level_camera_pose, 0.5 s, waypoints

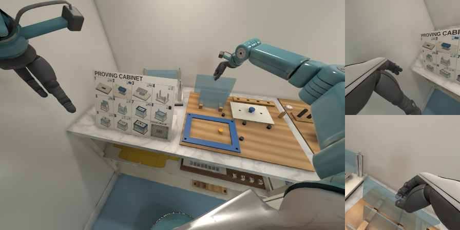R 255 330 627, -28 96 6, 22 0 98, 0, tips 15 39 124, 24 53 125, 7 53 125. L -270 166 216, 0 100 0, 84 0 -55, 96, tips 15 12 123, 21 -106 124, 4 -106 125. Base. Head -22 46. Camera 509, 0 72 70, 100 0 0
R564583407472596506522500598000t500500500i500500500m500500500 L433542304500600500584500445096t500500500i500500500m500500500 B500500500 E500500

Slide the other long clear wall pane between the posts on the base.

R536553405471596505515500599000t502513495i499494498m499493497 L432542304
